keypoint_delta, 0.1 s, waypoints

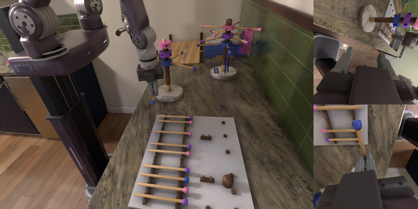R -50 369 624, 3 100 8, -100 3 4, 8. L -137 305 1034, 28 64 -71, 3 -75 -66, 66. Base. Camera 508, -6 57 82, 99 11 0

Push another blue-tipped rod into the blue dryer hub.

R493452587499499514521496534 L500500500 B500500500
